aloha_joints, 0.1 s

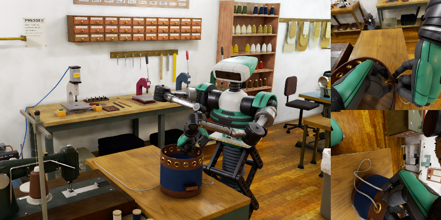R joints 105 33 -97 119 71 -61 -17, 442 13 1038, 57 -25 -78, -5 94 -34, 0, tips 15 37 124, 16 55 126, 7 45 63, -10 43 56, -22 42 51. L joints 77 15 -58 65 94 -101 -24, 477 12 1038, -44 19 -88, -9 96 26, 8, tips 15 -30 125, 15 -64 126, 7 -43 74, -10 -40 66, -22 -39 60. Torso joints 296. Base. Camera 1899 1003 1708, -75 -62 -25, -64 77 2
[1.351, 0.257, -1.011, 1.139, 1.648, -1.759, -0.414, 0.08, 0.015, -0.030, 0.125, 0.015, -0.064, 0.126, 0.007, -0.043, 0.074, -0.010, -0.040, 0.066, -0.022, -0.039, 0.060, 1.828, 0.578, -1.695, 2.073, 1.231, -1.070, -0.297, 0.00, 0.015, 0.037, 0.124, 0.016, 0.055, 0.126, 0.007, 0.045, 0.063, -0.010, 0.043, 0.056, -0.022, 0.042, 0.051, 0.296, 0.000, 0.000, 0.000]

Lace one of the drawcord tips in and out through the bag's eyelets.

[1.351, 0.257, -1.011, 1.139, 1.648, -1.759, -0.414, 0.00, 0.015, -0.036, 0.125, 0.016, -0.056, 0.126, 0.007, -0.043, 0.074, -0.010, -0.040, 0.066, -0.021, -0.039, 0.059, 1.828, 0.579, -1.695, 2.074, 1.230, -1.070, -0.297, 0.00, 0.017, 0.046, 0.121, 0.018, 0.045, 0.122, 0.007, 0.045, 0.063, -0.010, 0.043, 0.055, -0.021, 0.042, 0.051, 0.296, 0.000, 0.000, 0.000]
